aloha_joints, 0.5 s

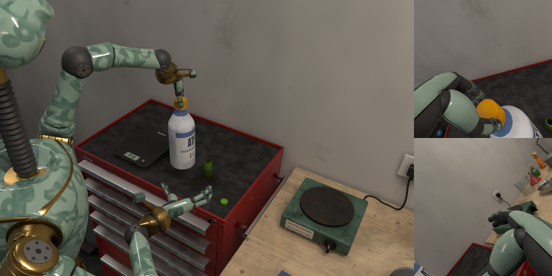R joints 55 19 85 113 -38 61 2, 400 112 174, 31 95 0, 95 -31 0, 81, tips 13 -25 95, 18 103 95, 3 104 97. L joints 161 -3 -23 91 -23 -47 76, 425 352 308, 18 -4 -98, -20 -98 1, 29, tips 14 -16 105, 15 -58 105, 2 -58 105. Torso joints 835. Camera 287 -627 867, 18 79 -58, 98 -21 2
[2.812, -0.051, -0.402, 1.594, -0.400, -0.815, 1.318, 0.37, 0.014, -0.016, 0.105, 0.015, -0.058, 0.105, 0.002, -0.058, 0.105, 0.968, 0.330, 1.476, 1.968, -0.659, 1.064, 0.036, 1.00, 0.013, -0.025, 0.095, 0.018, 0.103, 0.095, 0.003, 0.104, 0.097, 0.835]

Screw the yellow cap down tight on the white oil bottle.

[2.587, -0.284, -0.303, 1.276, -0.253, -1.449, 2.019, 0.18, 0.016, -0.053, 0.090, 0.017, -0.034, 0.096, 0.004, -0.045, 0.100, 0.970, 0.326, 1.476, 1.967, -0.655, 1.065, 0.033, 1.00, 0.013, -0.025, 0.095, 0.018, 0.103, 0.095, 0.003, 0.104, 0.096, 0.835]
